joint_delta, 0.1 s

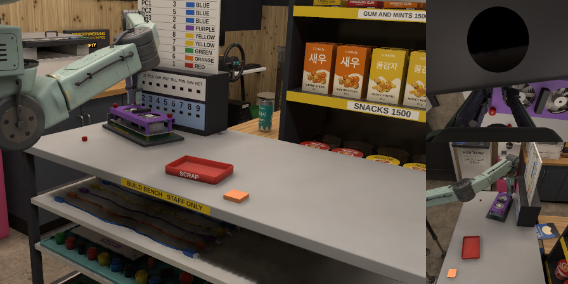R joints -2 108 -93 58 105 -95 60, 784 340 92, 4 1 -100, 0 -100 -1, 13. Torso joints 618. Base. Camera -123 -876 400, 69 66 -29, 70 -72 4

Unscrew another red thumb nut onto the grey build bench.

R499492513498483492191495 B500500500
